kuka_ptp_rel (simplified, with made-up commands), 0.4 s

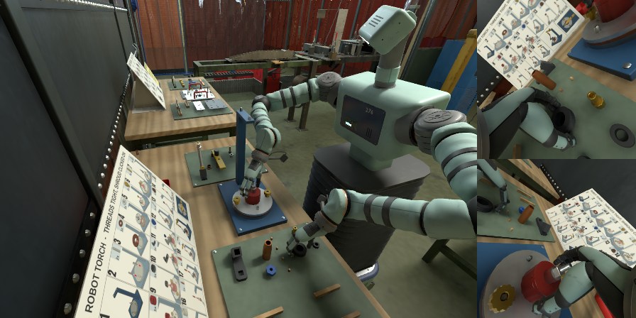R joints 72 39 -70 103 58 -70 73, 528 -2 80, 7 4 -100, 84 54 8, 67, tips 14 -3 104, 20 76 105, 5 76 105. L joints 74 72 -98 125 41 -69 119, 453 232 15, 0 0 -100, -100 -1 0, 53, tips 13 -7 105, 20 -72 105, 5 -72 105. Torso joints 211. Base. Camera 781 569 624, -28 -79 -55, -95 32 1

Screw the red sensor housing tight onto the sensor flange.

R: PTP_REL {A1 2.28, A2 -0.88, A3 -1.19, A4 -2.70, A5 7.38, A6 1.35, A7 -7.41}
R: GRIP(62.2)
R: SET_thumb({thumb_x -0.6, thumb_y 2.0, thumb_z 0.2})
L: PTP_REL {A1 0.00, A2 0.02, A3 0.01, A4 0.08, A5 -0.01, A6 -0.08, A7 0.05}
L: GRIP(53.4)
